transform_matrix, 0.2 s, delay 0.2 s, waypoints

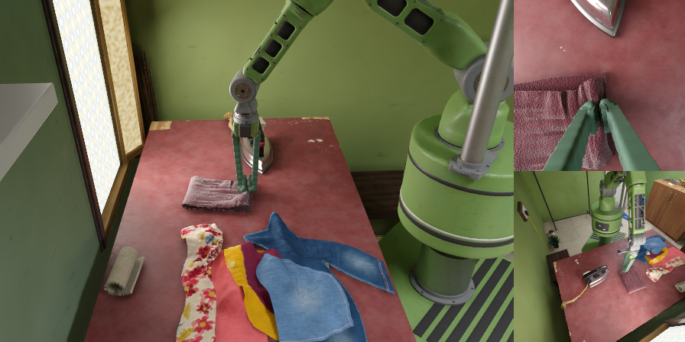R 568 327 820, 0 0 -100, -78 -62 0, 2. Camera -276 1202 1638, 57 -62 -54, -74 -67 -1
matrix: 0.623 -0.782 -0.002 0.568 -0.782 -0.623 -0.002 0.327 0.001 0.003 -1.000 0.820; gripper: 0.002

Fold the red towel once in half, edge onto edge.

matrix: 0.617 -0.787 -0.002 0.564 -0.787 -0.617 -0.002 0.321 0.001 0.003 -1.000 0.816; gripper: 0.042
